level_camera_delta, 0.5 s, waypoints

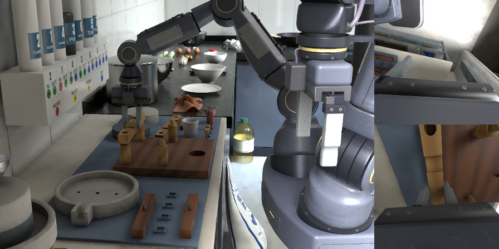R -170 443 1402, 0 100 -1, 99 0 -11, 29. L 181 228 640, 0 100 0, 4 0 -100, 110. Base. Camera 565, 0 30 95, 100 0 0

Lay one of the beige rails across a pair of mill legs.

R500508500501501500513 L500500500 B500501500
